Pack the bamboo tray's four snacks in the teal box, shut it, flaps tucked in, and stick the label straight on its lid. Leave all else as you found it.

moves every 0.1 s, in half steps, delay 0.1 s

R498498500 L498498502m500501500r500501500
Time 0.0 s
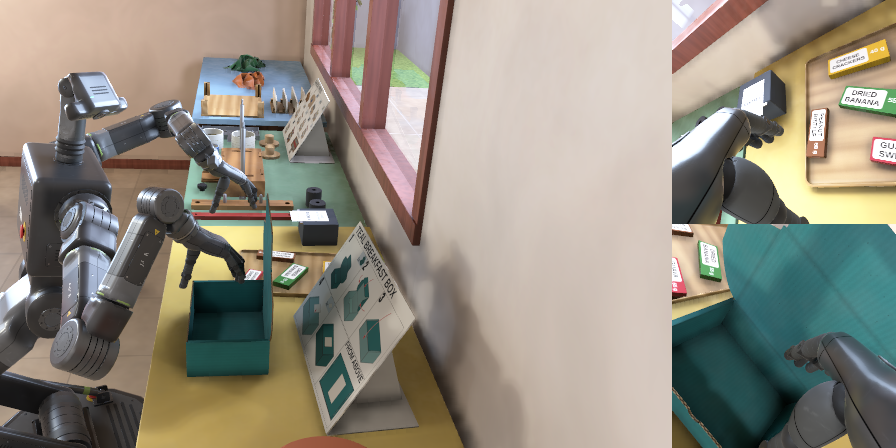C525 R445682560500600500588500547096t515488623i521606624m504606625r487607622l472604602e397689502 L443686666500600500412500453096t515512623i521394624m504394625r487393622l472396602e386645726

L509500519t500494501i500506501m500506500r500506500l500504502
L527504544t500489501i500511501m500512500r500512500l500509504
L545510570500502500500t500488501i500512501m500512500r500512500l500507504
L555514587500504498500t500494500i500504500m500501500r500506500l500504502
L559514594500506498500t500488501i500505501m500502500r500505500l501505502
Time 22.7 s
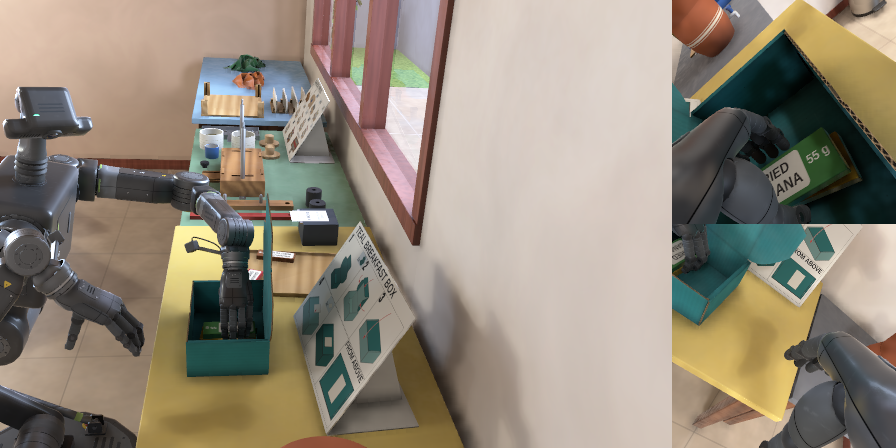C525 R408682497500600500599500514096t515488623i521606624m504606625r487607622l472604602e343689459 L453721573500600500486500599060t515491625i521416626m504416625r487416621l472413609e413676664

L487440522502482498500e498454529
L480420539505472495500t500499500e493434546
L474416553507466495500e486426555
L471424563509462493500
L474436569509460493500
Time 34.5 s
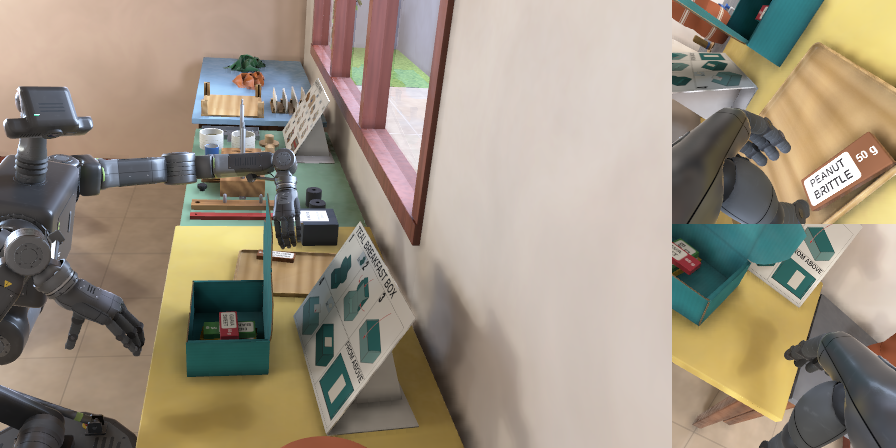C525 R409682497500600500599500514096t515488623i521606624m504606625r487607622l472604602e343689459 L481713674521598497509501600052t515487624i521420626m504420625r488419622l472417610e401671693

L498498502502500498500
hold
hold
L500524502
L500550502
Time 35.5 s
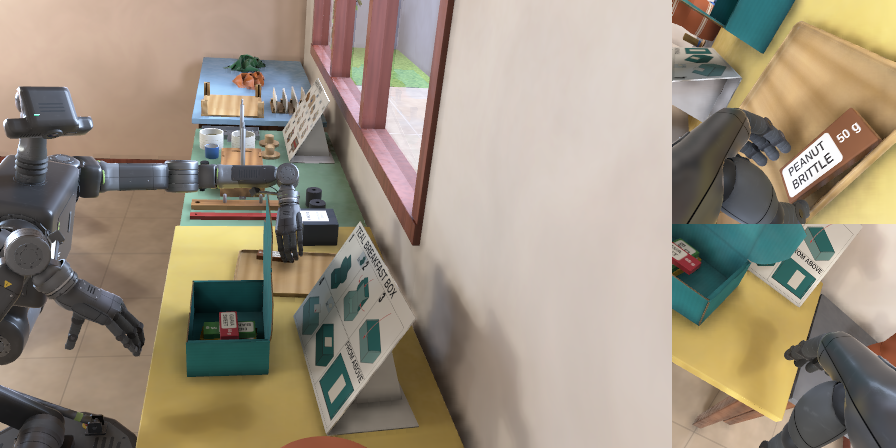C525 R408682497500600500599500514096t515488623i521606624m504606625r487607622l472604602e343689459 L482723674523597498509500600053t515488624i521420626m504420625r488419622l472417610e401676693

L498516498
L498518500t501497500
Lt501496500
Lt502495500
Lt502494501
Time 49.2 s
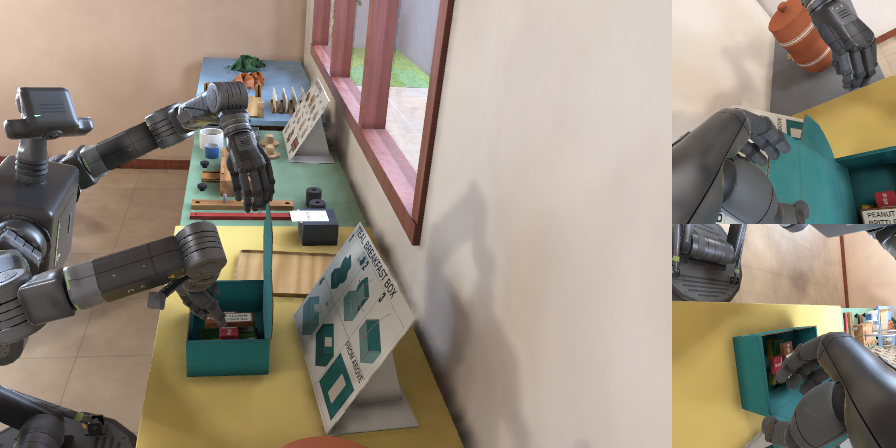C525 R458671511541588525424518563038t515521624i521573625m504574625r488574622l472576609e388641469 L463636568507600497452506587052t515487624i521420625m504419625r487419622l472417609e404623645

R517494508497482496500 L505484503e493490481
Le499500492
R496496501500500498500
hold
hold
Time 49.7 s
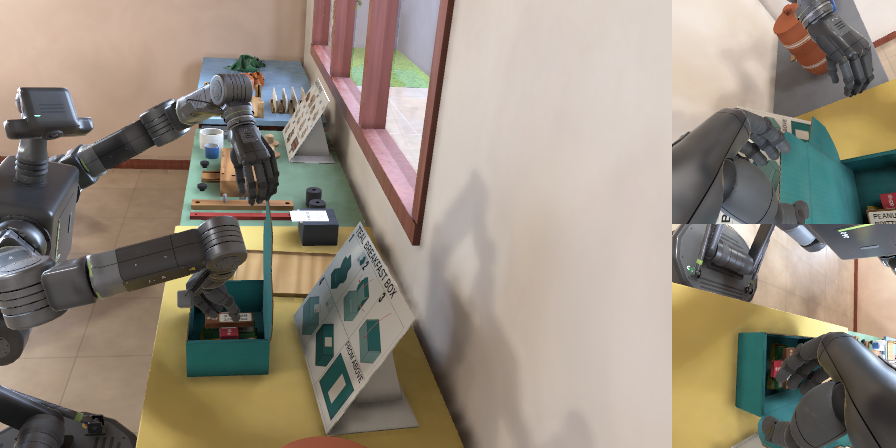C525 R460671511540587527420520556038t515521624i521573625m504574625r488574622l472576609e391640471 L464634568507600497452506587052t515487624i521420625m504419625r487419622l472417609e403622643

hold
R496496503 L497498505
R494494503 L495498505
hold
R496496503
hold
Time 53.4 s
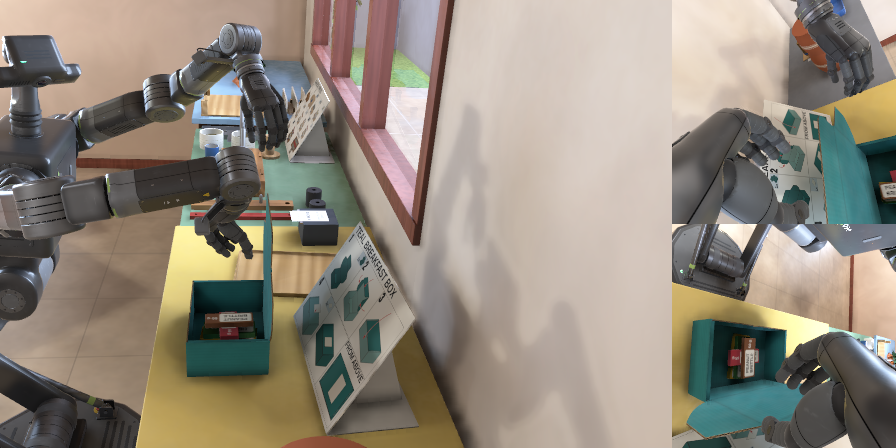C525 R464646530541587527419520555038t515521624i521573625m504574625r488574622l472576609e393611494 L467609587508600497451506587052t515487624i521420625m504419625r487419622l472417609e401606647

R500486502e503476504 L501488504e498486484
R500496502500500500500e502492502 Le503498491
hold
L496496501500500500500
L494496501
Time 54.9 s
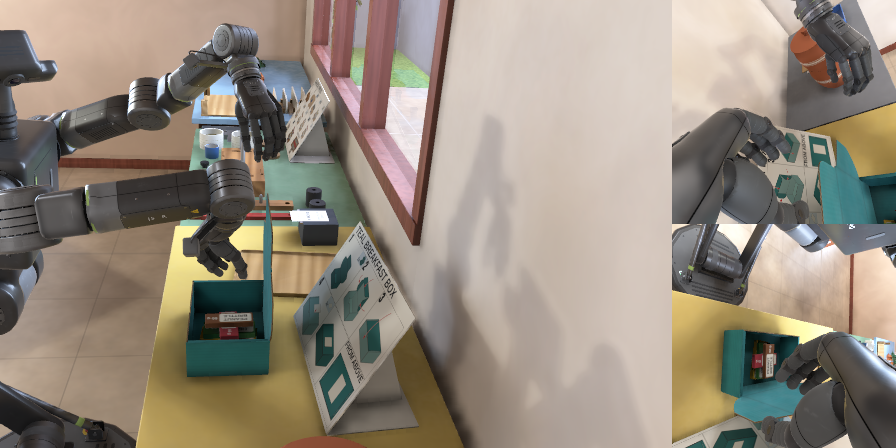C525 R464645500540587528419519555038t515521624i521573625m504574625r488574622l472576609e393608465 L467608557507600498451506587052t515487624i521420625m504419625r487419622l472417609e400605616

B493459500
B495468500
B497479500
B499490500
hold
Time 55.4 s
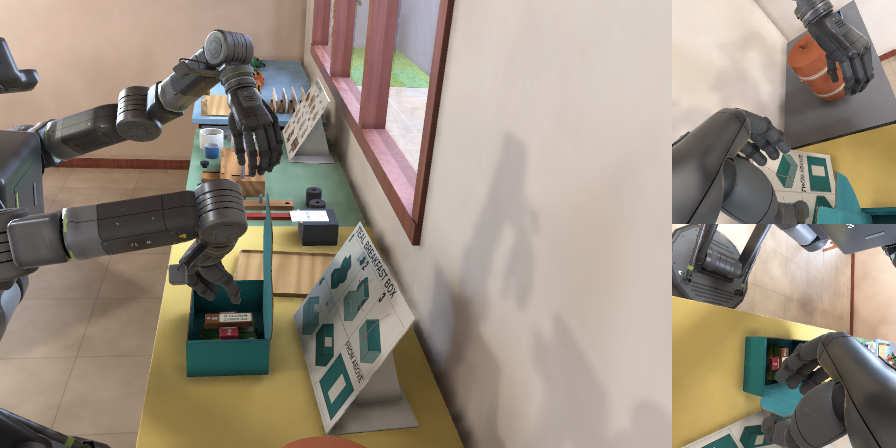C525 R464645485540587528419519555038t515521624i521573625m504574625r488574622l472576609e393607450 L467608542507600498451506587052t515487624i521420625m504419625r487419622l472417609e400605602

hold
hold
hold
hold
hold
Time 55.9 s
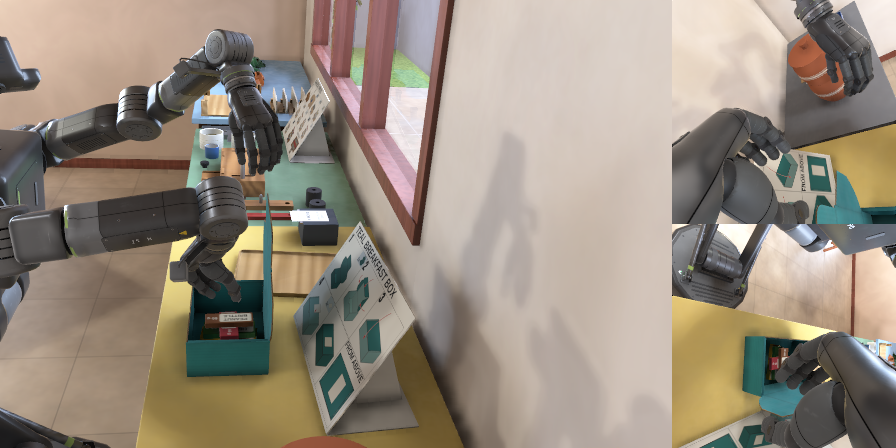C525 R464645486540587528419520555038t515521624i521573625m504574625r488574622l472576609e392608450 L467608543507600497451506587052t515487624i521420625m504419625r487419622l472417609e400605601

hold
R497496507
hold
hold
R461508498504498497500 L497504509t500498500i500501500m500501500r500502500l500502500
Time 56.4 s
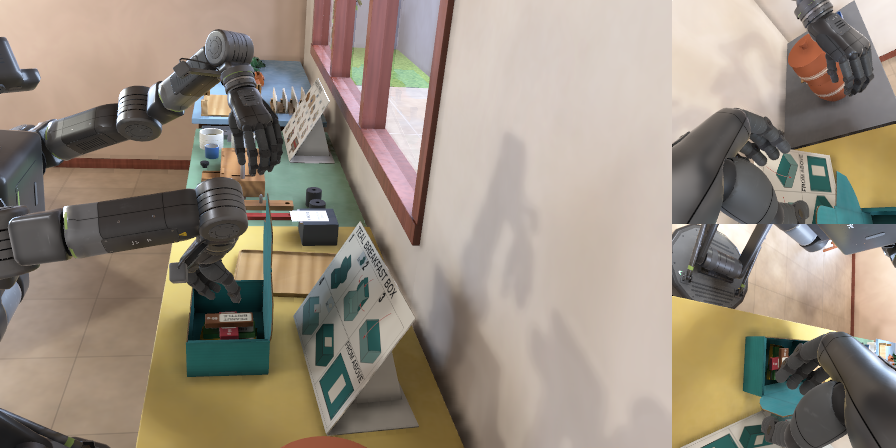C525 R464645486540587527419520555038t515521624i521573625m504574625r488574622l472576609e393608450 L467608543507600497451506587052t515487624i521420625m504419625r487419622l472417609e400605601

R426520495509494493500 L499510518t500494500i500505500m500505500r500505500l500505500
R400528491516488485500 L500516528r500505500l500505500e517518534
R399528489521482481500 L499518531500500500500t500495500i500505500m500504500r500505500l500505500e516518538
R407528490525478478500 L501520536500498502500t500496500i500504500m500504500r500505500l500505500e512516541
R422528492527474478500 L504524538t500496500i500504500m500504500r500505500l500505500e510518543
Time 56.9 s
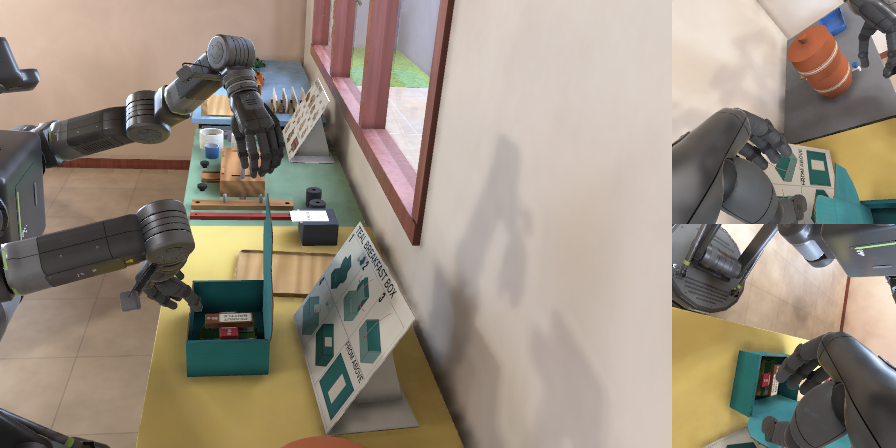C525 R443651484547577543416523549038t515521624i521573625m504574625r488574622l472576609e372622434 L467612549507600498450505587039t515480624i521427625m504425625r487426622l472425609e404610610

R432528494525474478500 L506522538t500496500i500504500m500504500r500505500l500505500e508514541
R437528495525474476500 L506524538498498502500t500496500i500504500m500504500r500505500l500505500e507514544
R437530497525474476500 L504522538t500496500i500504500m500504500r500505500l500505500e506512542
R439532499525474476500 L502522538500498502500t500496500i500504500m500504500r500505500l500505500e502506542
R440538507523474476500 L504522538500498502500t500495500i500504500m500504500r500505500l501505500e501506536
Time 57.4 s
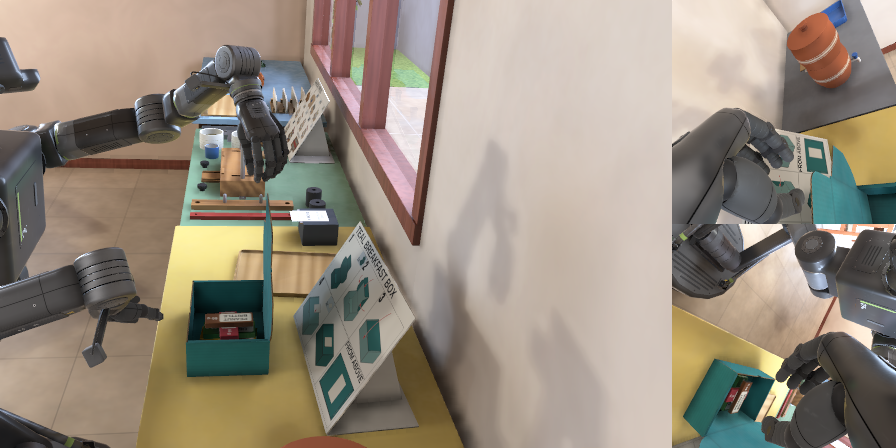C525 R428658483548555568412532536038t515521624i521573625m504574625r488574622l472576609e356641428 L469618557505600497449505586027t515474625i521433625m504432625r487434622l472433609e405613621

R447542512523476476500 L506522538500498502500t500495500i500504500m500504500r500505500l501505500e501510532
R472536516515482482500 L504518530t500495500i500504500m500504500r500505500l500505500e503512520
R497522519510488488500e494512501 L501510520500500502500t500495500i500504500m500504500r500505500l500505500e502506512
R513514516505492493500e515514504 L500504512t500495500i500504500m500504500r500505500l500505500
R515512516505494493500e524536509 L502508512t500495500i500504500m500504500r500506500l500505500
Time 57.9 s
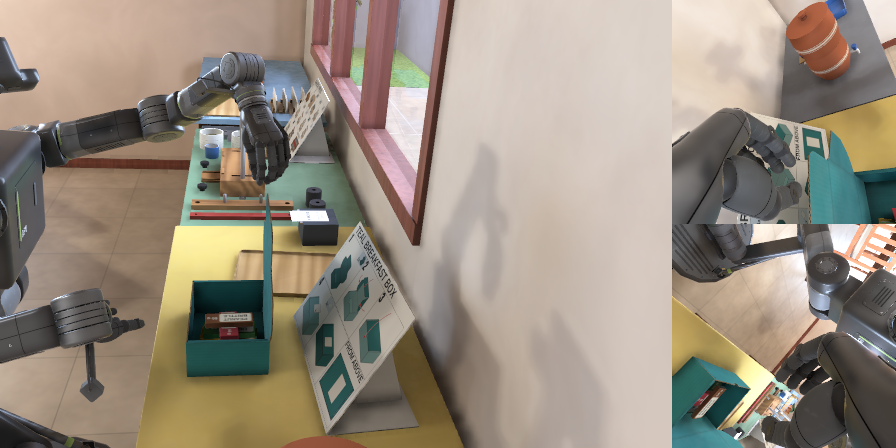C525 R423665487544539580413540529038t515521624i521573625m504574625r488574622l472576609e351650428 L470622563504600498448504586013t515467625i521440625m504438625r487442622l472441609e406615627

R517510518505494493500e524552513 L502506512t500495500i500504500m500504500r500506500l500505500
R515512520505492493500e529556516 L500506512500498500500t500495500i500504500m500504500r500505500l500505500
R520508523503492491500e535548517 L500504514t500495500i500504500m499504500
R536502527501492492500e547526515 L503508518t500495500i500505500m499504500
R553496528499494494500e563508517 L503510520500500502500i500505500m500505500
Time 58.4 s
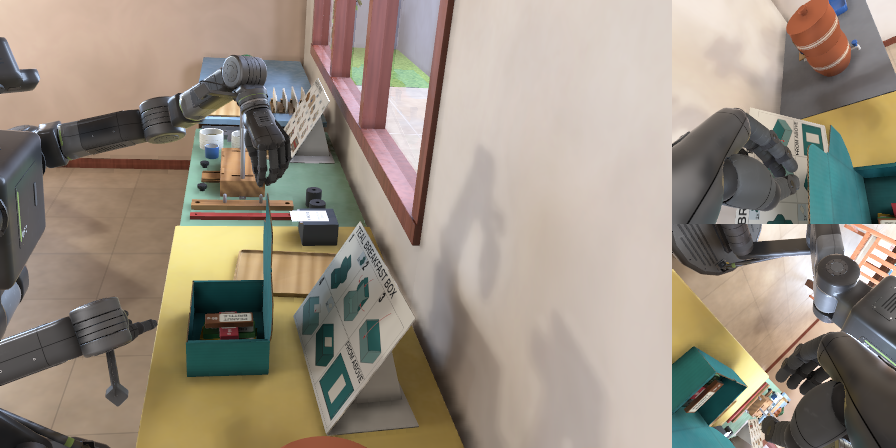C525 R428668492541534585414544525038t515521624i521573625m504574625r488574622l472576609e359660432 L471624566504600498448504585000t515459625i521446625m504445625r487449622l472447609e406616629

R563492529497496494500e574504521 L503512522m500505500
R565488529493498497500 L501514522t500495498i500503499m500501500
R567484530486502502500 L502514524500498502500t501487495i499507497m500502498
R569476530481506507500 L502514526t501488496i499506498m500501499
R572472532475510512500 L502516530t501495499i500503499m501500500
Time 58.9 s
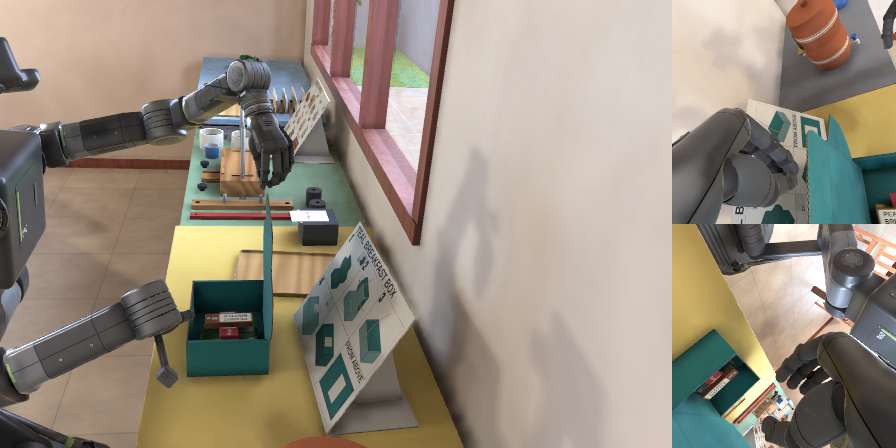C525 R445666499540541582413546520038t515521624i521573625m504574625r488574622l472576609e380662440 L472628571502600498447503585000t514456624i521447626m504449624r487449622l472447609e406619633

R572468534472514516500 L501520534502498502500m500499500
R570466536468516519500e598462560 L503520536t501496499
R564466537467516521500e587440556 L501522536t501496498
R560468537467516521500e577428553 L501522534
R557470542467516521500e572424560 L501520532500498502500m500501500
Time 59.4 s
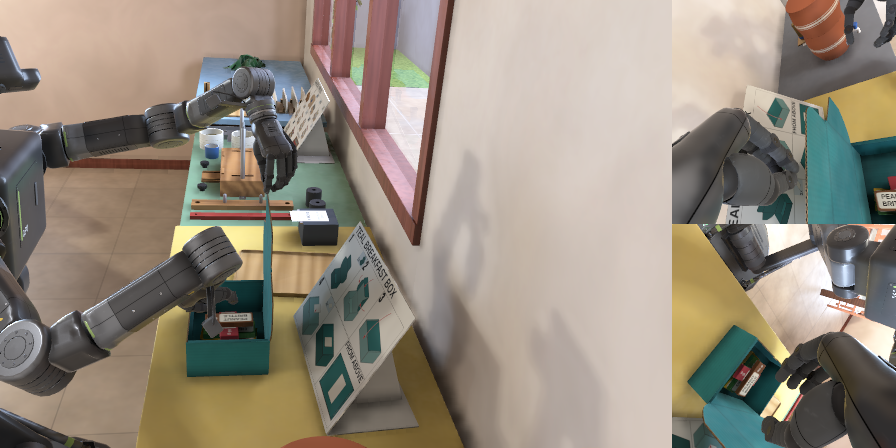C525 R462660506539567563408535519038t515521624i521573625m504574625r488574622l472576609e403652454 L474634579501600499446501584000t515456624i521447626m504447624r487449622l472447609e405623639

R556474550467516521500e569422570 L500518528
R556478560469516521500e567424585 L500514524
R555488573471514521500e564426600 L499514520i500503499
R552496587472512518500e558432615 L499512520502500500500t500496499
R541504587480508513500e547446610 L498512516
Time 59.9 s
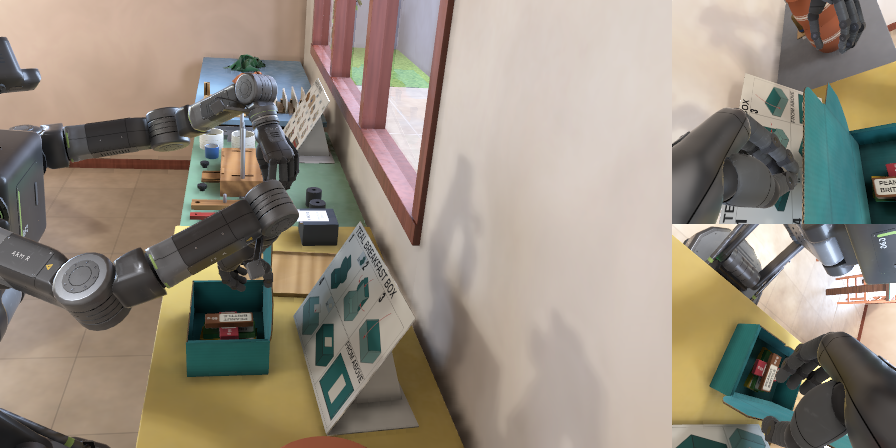C525 R476657521530587539405523523038t515521624i521573625m504574625r488574622l472576609e419634476 L474638585500600500445500584000t515457624i522447626m504448625r487449622l472447609e405626642

R529510574487504508500 L498512512
R515510546 L497508509i499503499
R505504521
L492504499
L485512496
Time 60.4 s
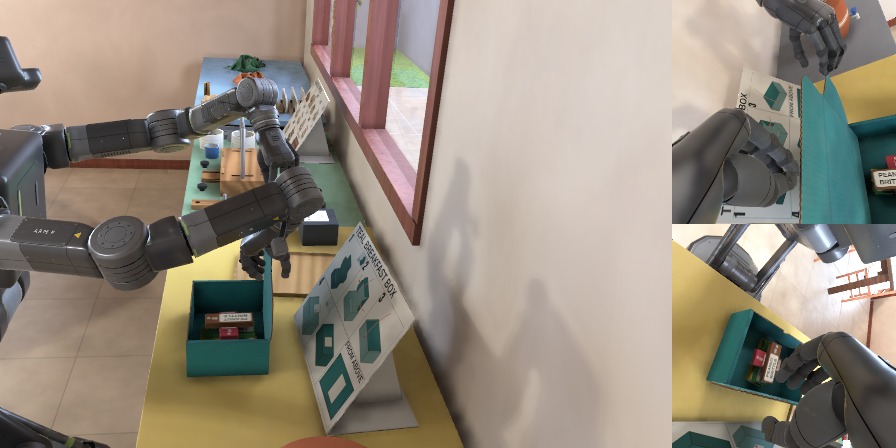C525 R480659531528590533405521523038t515521624i521573625m504574625r488574622l472576609e423630489 L474640587500600500445500584000t514457624i521447626m504448625r487449622l472447609e405628644

L480518499
L476516500e496530515
L467514499e496528517
L459520498e492528526
L455526499
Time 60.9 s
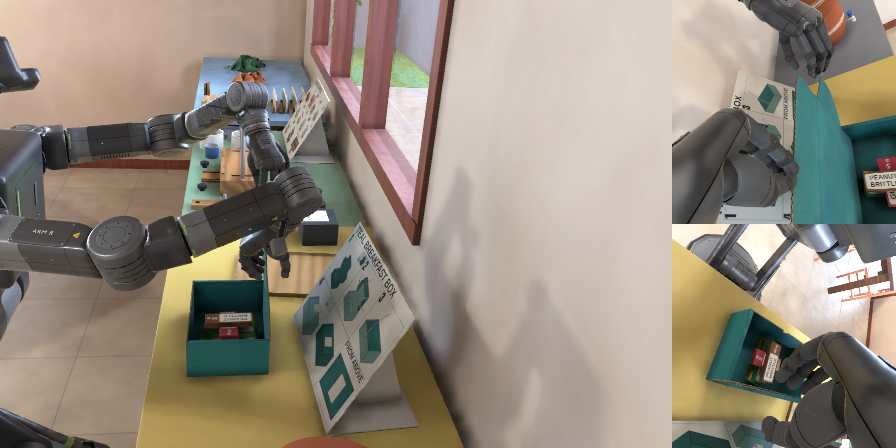C525 R480659531528590534405521523038t515521624i521573625m504574625r488574622l472576609e423630489 L467642585501600500445501584000t514457624i521448625m504448625r487449622l472447609e403633649

L453534499t501496498
L458542500t502488495i500505498m501502499
L462552502t503480492i499509496m501504498
L470560501t503478491i499511496
L473556498i498512495m500504498
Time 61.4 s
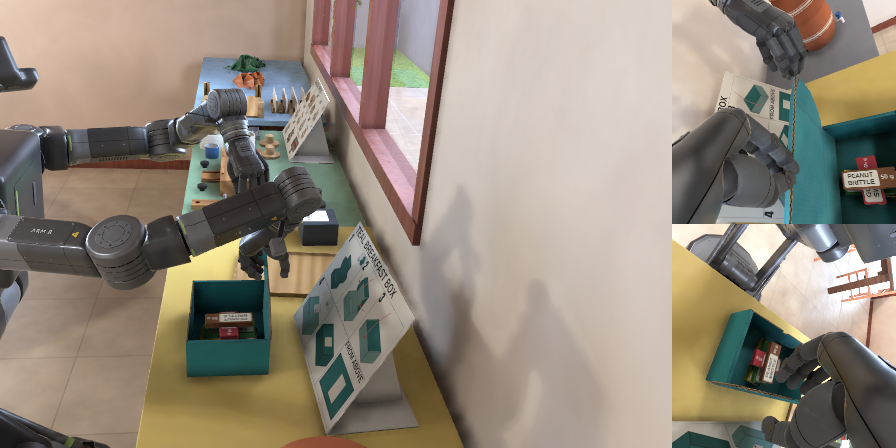C525 R480659531528590534405521523038t515521624i521573625m504574625r488574622l472576609e423630489 L457650585501600500445500584000t514454623i522447626m504448625r487449622l472447609e400639655

L482518499
L494468501
L502446500
L502466500
hold
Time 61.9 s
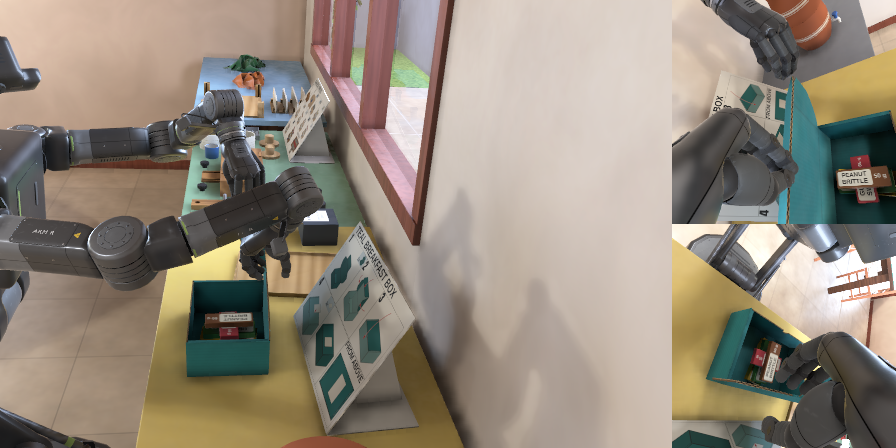C525 R480659531528590534405521523038t515521624i521573625m504574625r488574622l472576609e423630489 L456646584500600500445500584000t513453623i520447626m504448625r487449622l472447609e401638655

L498498502
Lt503491496i500508497m500502499
Lt502500500i501503499m500500501
R496498501
L496498499t501499499i500502499
R496498499 Lm500500499
hold
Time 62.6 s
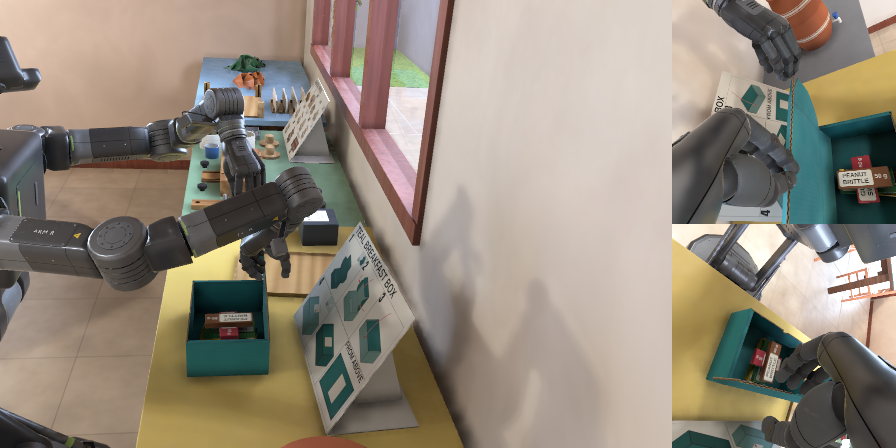C525 R480659531528590534405521523038t515521624i521573625m504574625r488574622l472576609e423630489 L456646584500600500445500584000t514456623i522447626m504448626r487449622l472447609e401638655

L498498500
Lm500501500
hold
L497494507500504498500t501499499r500499500l500499500
R496502501 L498478529501520492500t501506501i500495501m500494501r500493500l499493501
R492504501502500500500 L498464553504536485500t500517501i501483502m500489501r500486501l499486501
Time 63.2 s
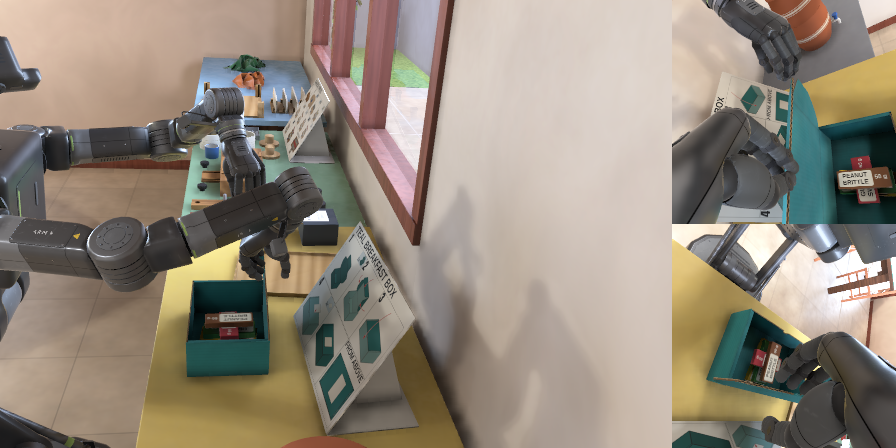C525 R480659531528590534405521523038t515521624i521573625m504574625r488574622l472576609e423630488 L456646585501600500447500585000t514457623i521447626m504448625r487448622l472447609e400637656

R490506501 L498462567507548479500t500523501i501481501m500481501r500482500l500484500
R488504500504502501500 L496472569508552474500t500518500i500484499m500485499r501489499l501486499
R488506500506504501500 L496482567508554474500i499493499r500491499l501490499
R488506498506504501500 L498492565511554476500i499498499m500497500
R488506498506502501500 L497502561511554476500e487500522
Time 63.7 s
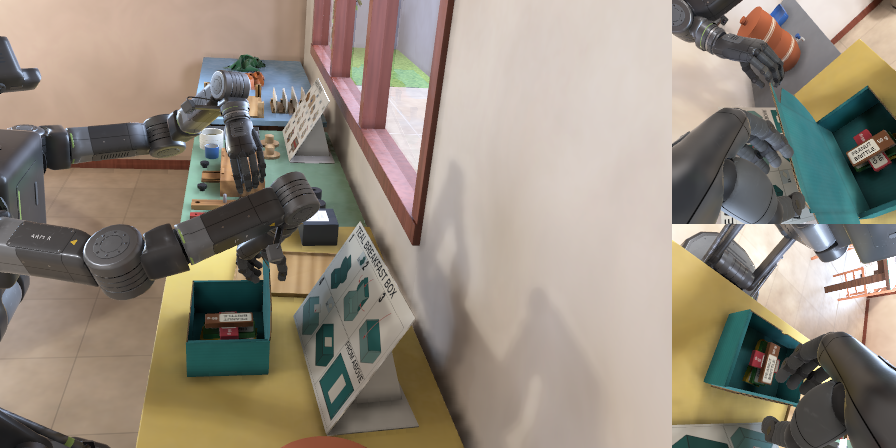C525 R478661531528589536405520525038t515521624i521573625m504574625r488574622l472576609e422634484 L457639600521598502486501599038t514480624i521426626m504428625r488429621l472426609e397637662

R490508498504502499500 L499512559511554478500t501500500
R492510499502500498500 L498522557511554480500r500499500
R494508501499498494500 L501528550511554482500
R496508501497498494500 L503536546512556484500
R496508501497498492500 L506540540510558486500
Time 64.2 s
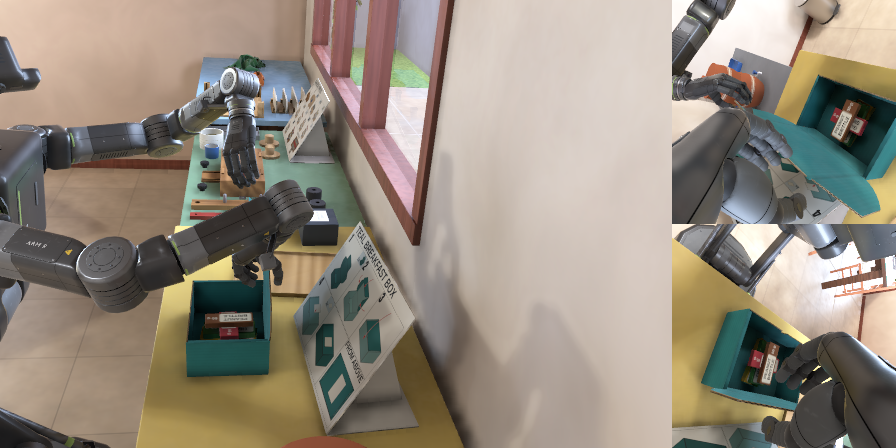C525 R477663530530588537406521526038t515521624i521573625m504574625r488574622l472576609e420636480 L458644614538593497531490595039t515480624i521426626m504427626r487426621l472424609e395639665

R496508503497498492500 L507548531510558488500
R496508503495498493500 L509554523510558488500e507500491
R498506502495498495500 L513558516510558488500e508494489
R498506500495498497500 L516560510508558489500e510488486
R496506501 L516564502506554489500e513496480
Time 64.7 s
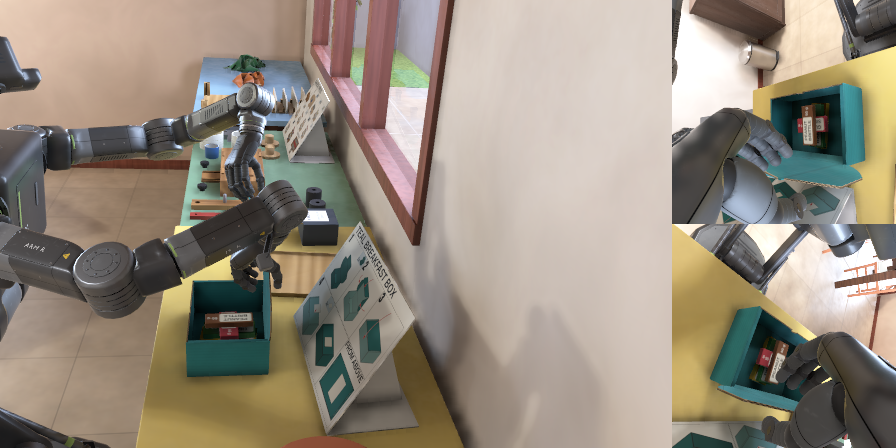C525 R477666531534587535407527524038t515521624i521573625m504574625r488574622l472576609e420637479 L461657620542589484570478568039t515480624i521426626m504427626r487426621l472424609e396639663

R496510501500498498500 L518564497504544489500e511506480
R498524500 L512560496503526493500
R500540500 L506554499
R502542502 L502544500
R500536502 L500536502
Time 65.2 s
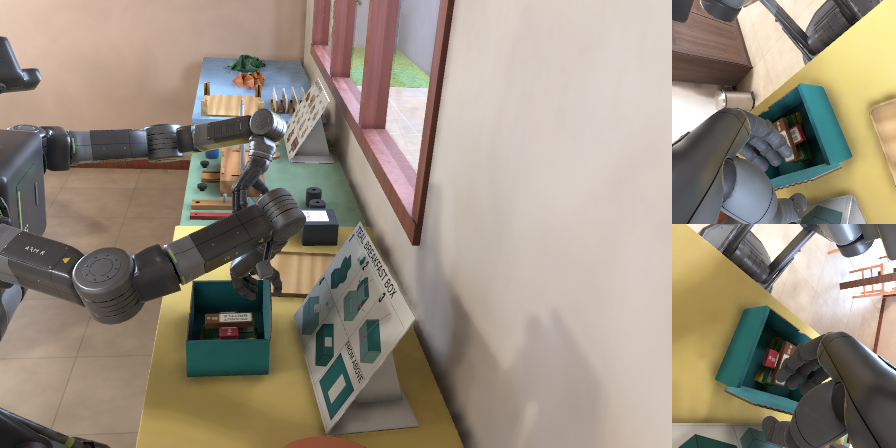C525 R477672531534587535407528522038t515521624i521573625m504574625r488574622l472576609e419641478 L465672619542588476584473547039t515480624i521426626m504427626r487426621l472424609e397643661

R498520502 L498520500
hold
hold
hold
R498498500i500501500r500499500 Li500501500m500501500l500501500
R500498500t500504500i500496500m500495500r500495500l500496500 L500498502t500496501i500506500m500506500r500505500l500505500
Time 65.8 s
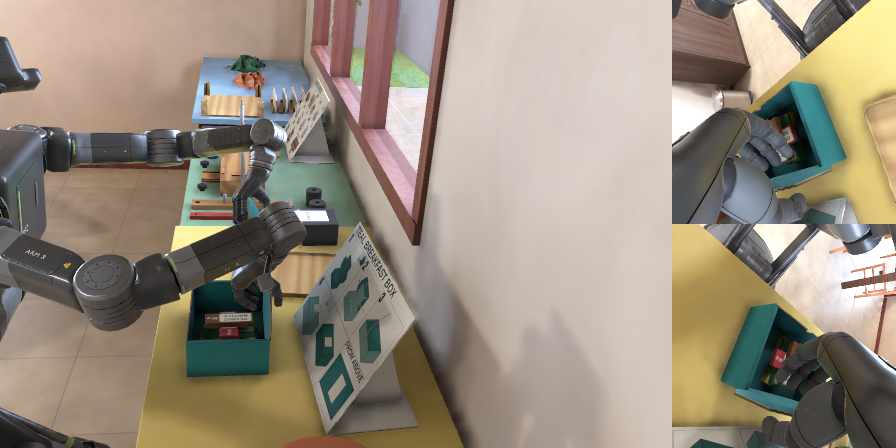C525 R477676531534587535407528522038t515521624i521573625m504574625r488574622l472576609e419642478 L465676619542588476584473547039t515480624i521426626m504427626r487426621l472424609e397645661

R502498500498500502500r500495500 L502498502
R502496500t500504500m500495500r500495500l500496500 L502498500500500502500t500496501i500506500m500506500r500505500l500505500
R502496502498500502500t500503500i500496500m500495500r500495500l500495500 L502498500t500495500i500506500m500506500r500505500l500505500
R502496500500500502500t500503500m500495500r500495500l500495500 L502496500498500502500t500494500i500506500m500506500r500505500l500505500
R502498500500500502500t499503500i500496500m500495500r500495500l500495500 L502496502498498502500t500494500i500506500m500506500r500505500l500505500
